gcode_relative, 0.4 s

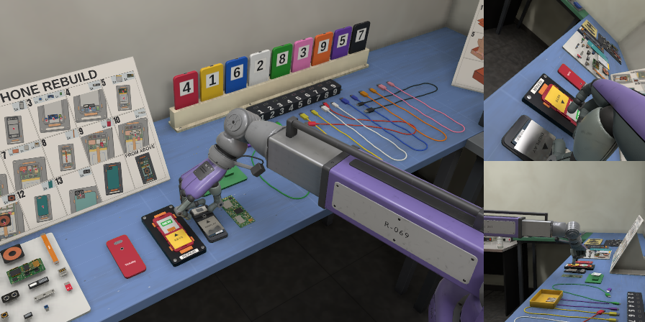R 640 -198 40, 3 2 -100, 67 74 4, 22, tips 16 20 106, 17 77 105, 6 36 86, -9 31 77, -19 32 69. Base. Camera 363 553 851, 18 -75 -63, -96 -26 3

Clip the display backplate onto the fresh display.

G91 G1 X-19.5 Y-6.2 Z-11.6 A-0.4 B0.4 C0.2 S21.4
M100 (little) 0.4 0.6 1.7
